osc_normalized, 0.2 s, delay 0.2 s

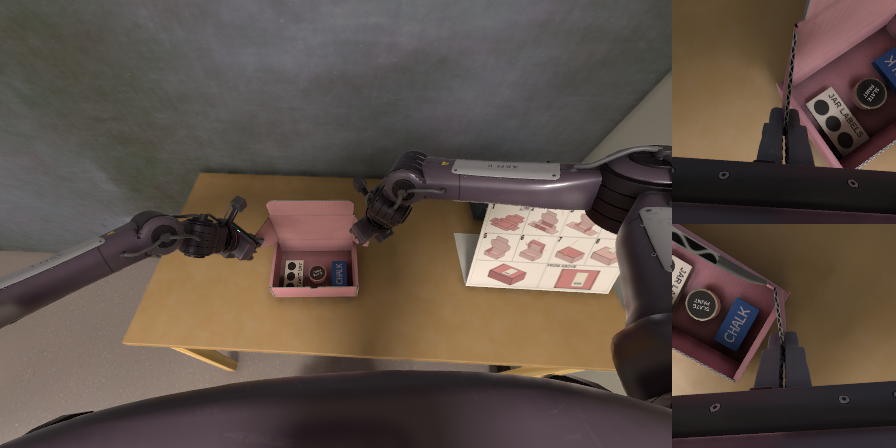R 513 -109 186, 29 10 -95, 54 -84 7, 2. L 526 179 168, 45 -32 -83, -66 -75 -7, 2. Base. Camera 128 -4 803, 57 -4 -82, -7 -100 0

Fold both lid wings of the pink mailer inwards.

[-0.027, 0.036, -0.011, 0.023, -0.042, -0.201, 0.94, -0.040, -0.045, -0.016, -0.039, -0.036, 0.219, 0.94, 0.000, 0.000, 0.000]
